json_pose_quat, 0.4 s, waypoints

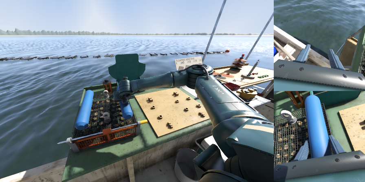R 583 -185 120, 64 -12 -76, -18 -98 0, 59. L 513 403 197, 72 18 -67, 24 -97 0, 56. Base. Head -27 32. Camera 109 -42 484, 76 -39 -52, -46 -89 0
{"right": {"position": [0.583, -0.185, 0.120], "rotation": [0.030, 0.935, -0.086, 0.342], "gripper": 0.059}, "left": {"position": [0.513, 0.403, 0.197], "rotation": [0.050, -0.907, -0.111, -0.402], "gripper": 0.056}, "base": [0.000, 0.000, 0.000], "head": [-0.478, 0.551]}

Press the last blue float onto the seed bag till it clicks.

{"right": {"position": [0.583, -0.186, 0.125], "rotation": [0.027, 0.940, -0.087, 0.329], "gripper": 0.078}, "left": {"position": [0.513, 0.404, 0.197], "rotation": [0.049, -0.908, -0.108, -0.401]}, "base": [0.001, 0.001, 0.001], "head": [-0.477, 0.551]}
